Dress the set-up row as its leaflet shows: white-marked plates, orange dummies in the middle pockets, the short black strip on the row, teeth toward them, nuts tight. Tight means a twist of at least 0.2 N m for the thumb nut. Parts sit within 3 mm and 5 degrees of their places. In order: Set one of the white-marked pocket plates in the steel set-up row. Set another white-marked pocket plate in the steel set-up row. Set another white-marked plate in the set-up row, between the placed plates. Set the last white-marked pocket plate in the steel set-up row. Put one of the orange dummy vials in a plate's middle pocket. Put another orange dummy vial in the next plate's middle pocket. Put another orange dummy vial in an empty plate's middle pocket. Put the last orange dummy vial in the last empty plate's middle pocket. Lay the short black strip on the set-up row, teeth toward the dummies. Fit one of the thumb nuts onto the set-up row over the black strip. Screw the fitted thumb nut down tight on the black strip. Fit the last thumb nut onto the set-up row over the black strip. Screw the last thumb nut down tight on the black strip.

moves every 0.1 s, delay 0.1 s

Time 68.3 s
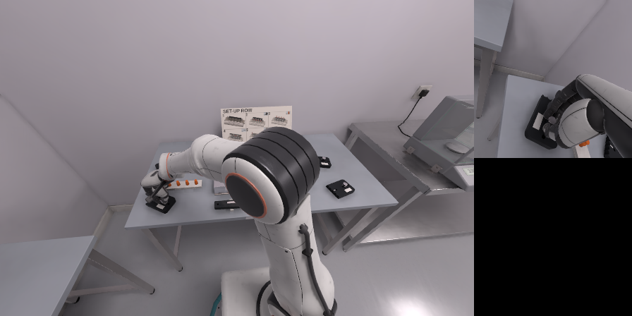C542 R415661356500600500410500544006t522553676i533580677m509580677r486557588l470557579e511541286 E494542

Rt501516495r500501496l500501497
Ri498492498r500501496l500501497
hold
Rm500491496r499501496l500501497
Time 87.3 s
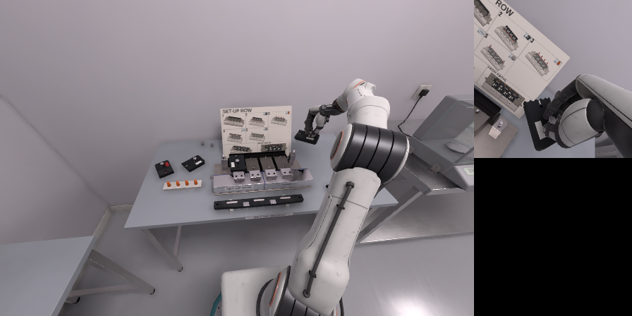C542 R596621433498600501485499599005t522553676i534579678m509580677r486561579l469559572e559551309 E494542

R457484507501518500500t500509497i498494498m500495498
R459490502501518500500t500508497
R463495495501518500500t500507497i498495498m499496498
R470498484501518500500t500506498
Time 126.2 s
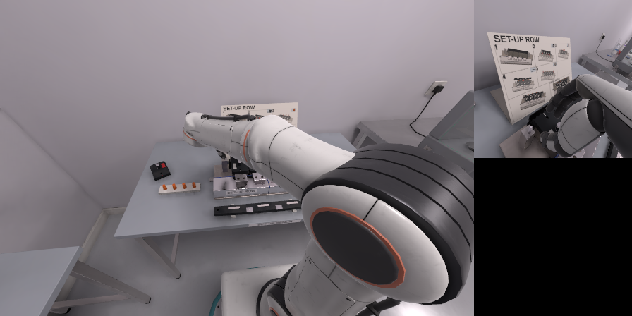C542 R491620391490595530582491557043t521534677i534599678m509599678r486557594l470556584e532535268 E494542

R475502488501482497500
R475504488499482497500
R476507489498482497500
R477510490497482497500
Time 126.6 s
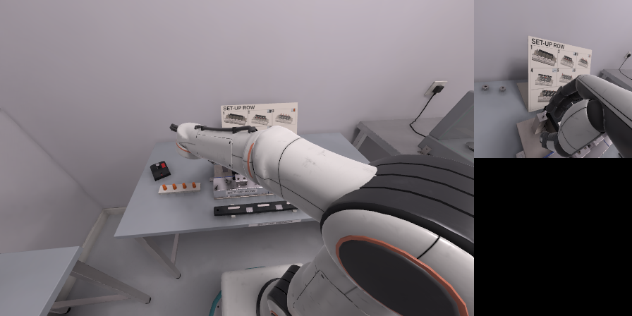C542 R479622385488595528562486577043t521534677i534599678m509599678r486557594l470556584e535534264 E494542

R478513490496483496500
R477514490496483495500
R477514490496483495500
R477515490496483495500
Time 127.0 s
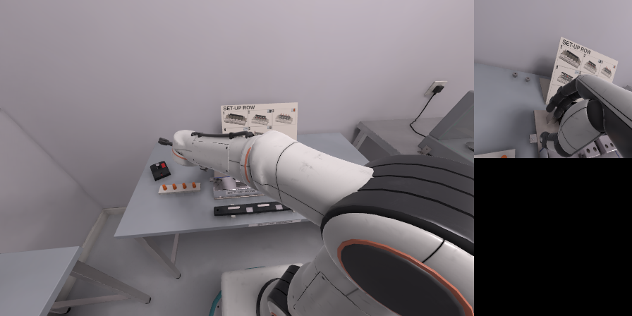C542 R469627380488597519539486591043t521534677i534599678m509599678r486557594l470556584e534534265 E494542

R477515490496483495500
R476514490497483495500
R476514490498483495500
R479513491498485495500
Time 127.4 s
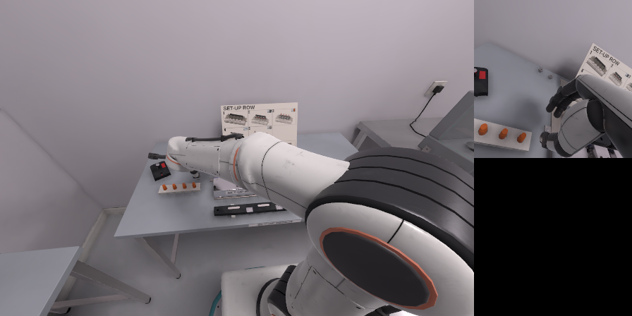C542 R458634375494599512512489599043t521534677i534599678m509599678r486557594l470556584e531535267 E494542

R483510493499487496500
R488507495499491498500
R493504496499494499500
R497502498
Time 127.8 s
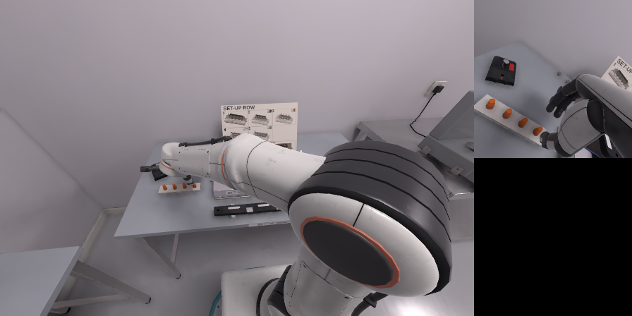C542 R450639372499600509492491599043t521534677i534599678m509599678r486557594l470556584e528535270 E494542

hold
hold
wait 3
R502499500
hold
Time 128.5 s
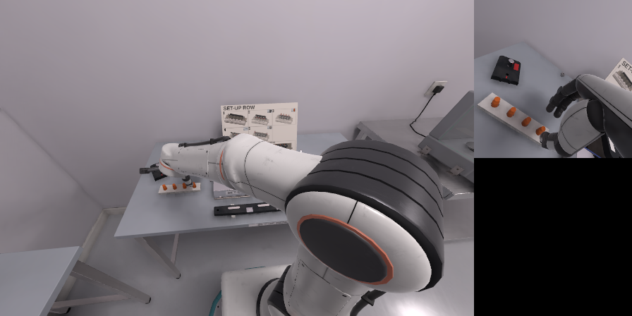C542 R449640371499600508490492599043t521534677i534599678m509599678r486557594l470556584e528535270 E494542

hold
hold
R502509499t500506500i500495500m500495500
R503518497
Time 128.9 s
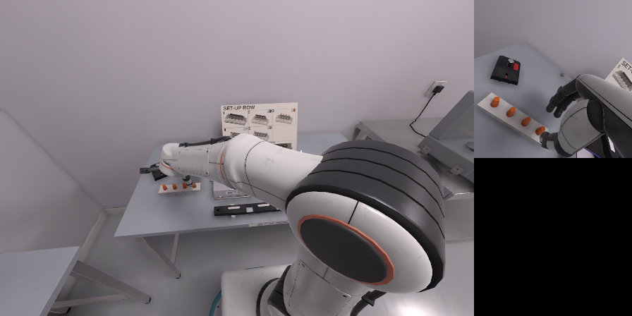C542 R449640372499600508490492599043t521534677i534599678m509599678r486557594l470556584e528535270 E494542

R503519497i499495500m500495500
R502515498t500505500i500495500m500495500
R501511499t500505500i500495500m500495500
R501508500i500495500m500495500
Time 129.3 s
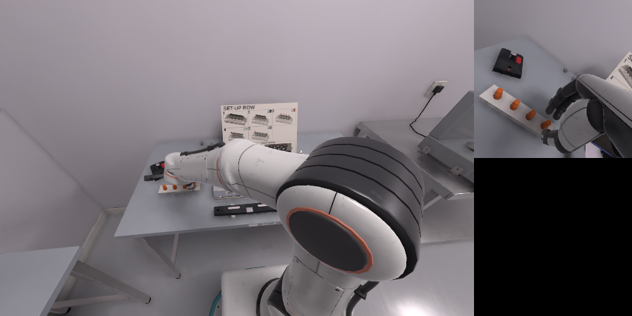C542 R450648371499600508490492599029t521542677i534592678m509591678r486557594l470556584e526535272 E494542

R501504500t500505500i500495500m500494500
Rt500505500i500495500m500495500
Rt500505500i500495500m500494500
Rt500505500i500495500m500494500
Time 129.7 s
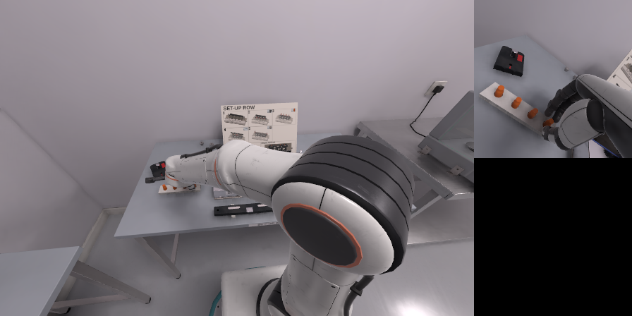C542 R450650371499600508490492599016t522548677i534586678m509585678r486557594l470556584e525536273 E494542

Rt500505500i500495500
Rt500503499i500498499m500498499
Rt500510497i499495499m500495498r500500497l500500498
Rt500510496i499496498m500495497r500500496l501500496
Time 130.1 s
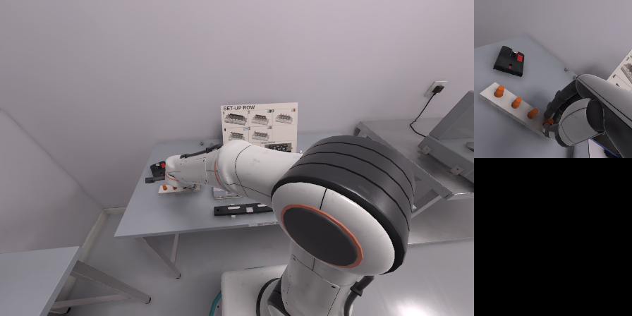C542 R450650371499600508490492599007t522552677i534581678m509580678r486557593l470556584e525536273 E494542

Rt500508498i499496499m500495498r500500496
Rt500508498i499496499r500500496l501501496
Rr500500496l501501496
R501498499r500501496
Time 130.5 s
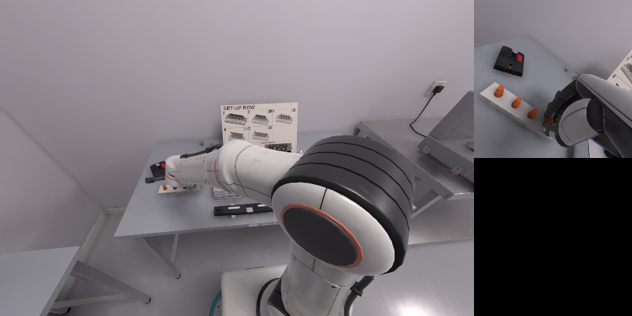C542 R450650371499600508490492599004t522554676i534580678m509579678r486557588l470556579e525536273 E494542

R501493500t500507497r500501496l500501497
R501486500t500505498m500497498r499501496l500500497
R502475500i499497499m500497499r499501496l500501497
R501467499r499501497l500501497
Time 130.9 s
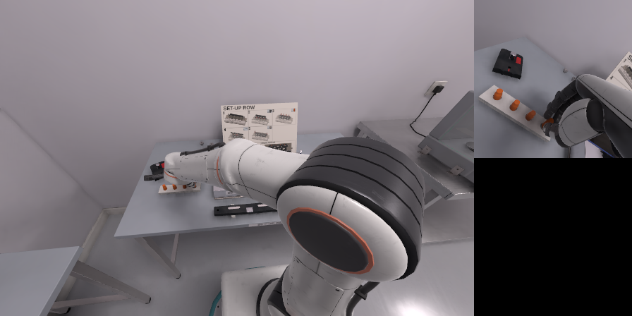C542 R450646371499600508490492599004t522554676i534580678m509579677r486558583l470557575e526535272 E494542

R501468500t500507498r500502498l500501498
R501476500500500499500t500508498i499496498m500496498r500502498l500501498
R501486500t501509497
Rt500506499i500497499m500497499r499502499
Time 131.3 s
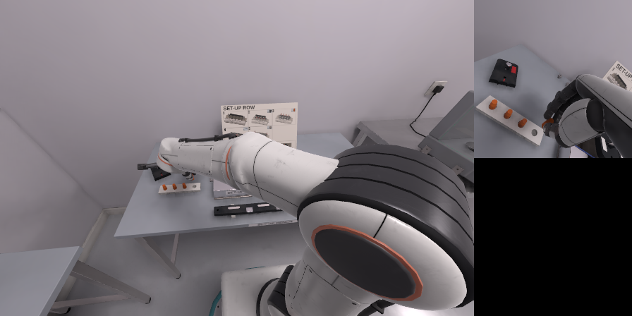C542 R450634371499600509490491599004t522554676i533580678m509579678r486560580l469559572e530535268 E494542

Rt500506498
hold
R502499500i499497499
R507497502t500505499
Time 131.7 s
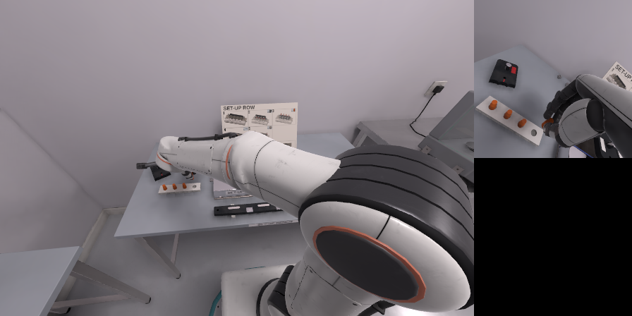C542 R450634371499600508490491599004t522554676i534580678m509579678r485561580l469559572e530535268 E494542

R514493505
R524489508501500501500
R534485512502500501500
R543482515502500500500
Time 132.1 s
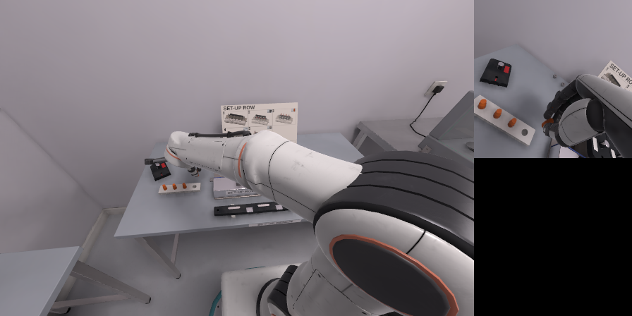C542 R458630374499600509490491599005t522553676i534580678m509579678r485561580l469559572e533534266 E494542

R547479517502500500500
R550479517
R551480518502501499500
R550484518502501499500
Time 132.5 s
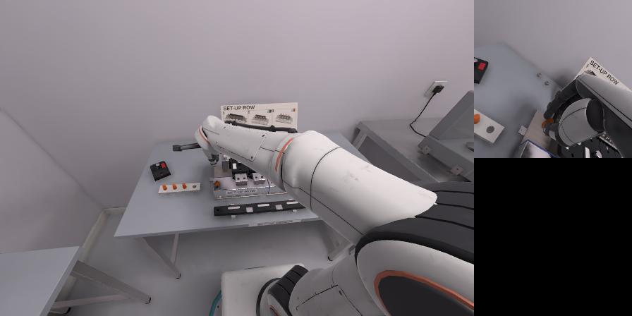C542 R478622381498599511490488599005t522553676i534580678m509579678r485561580l469559572e540535257 E494542

R551488518502500500500
R553492519503500500500
R553496519503501499500
R554499519502501499500
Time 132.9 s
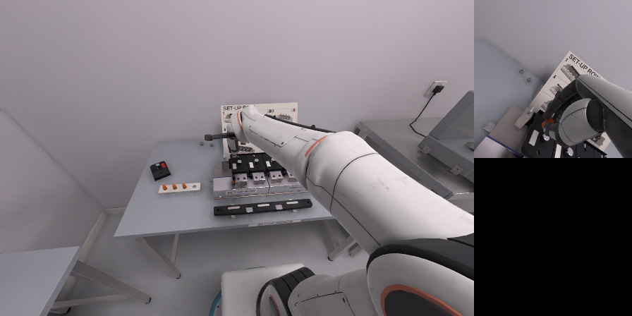C542 R500617390497599515490485598005t522553676i534580678m509579678r485561580l469559572e540535252 E494542

R555500520502501499500
R554500519503500499500
R554500519
R554502519502501499500
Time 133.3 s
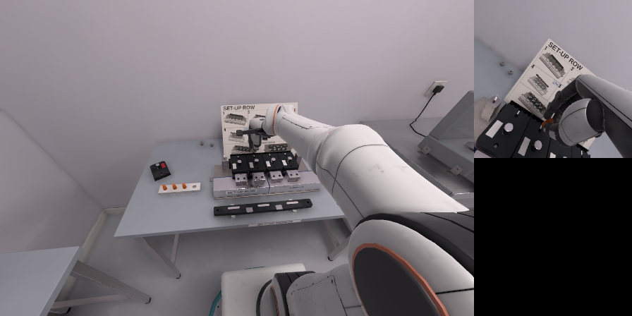C542 R523617398497598517489482598005t522553676i534580678m509579678r485561580l469559572e536535254 E494542

R553505519503501499500
R551509518m499498499
R550513517502501499500t500505499
R545515515502501499500
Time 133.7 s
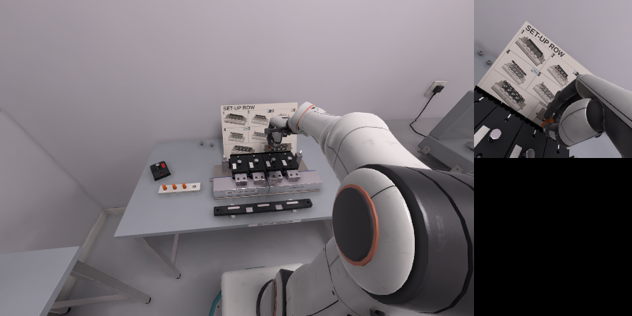C542 R546620407497598520490480597004t522554676i534580678m509579678r485561580l469559572e536534264 E494542

R538515513502500499500t501506498i499496499m500496499
R526511509502500499500
R517507506
R507503502t500505499m500497499l500500501
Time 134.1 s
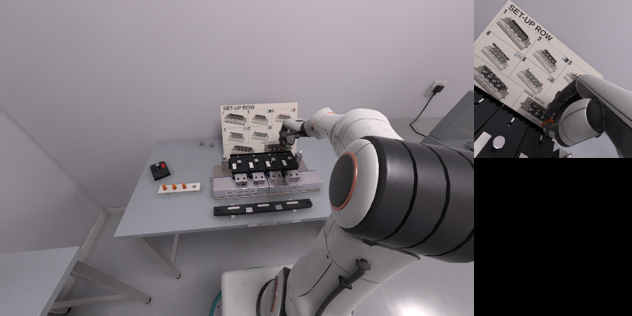C542 R561626412497598522490478597004t522553676i533579678m509578678r485561580l469559572e540535274 E494542

Ri500497499m500498499r500500501
Rt500504499i500498499r500499502l501499502
Rt500503499m500499499r500499503l501499503
R500499499r500499503l501499503
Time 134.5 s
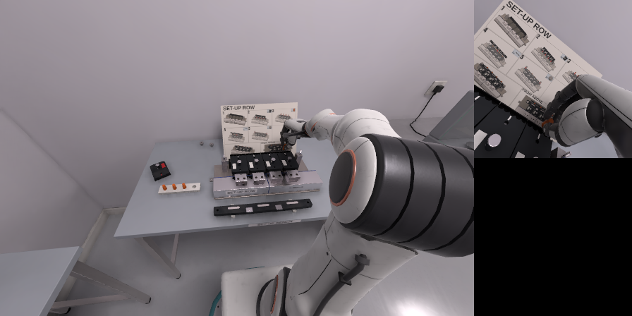C542 R562626413498597522490478597004t522553677i534579678m509578678r485560581l469559574e540535275 E494542

Ri499499500r500499503l501499503
R499499499
hold
R499499498
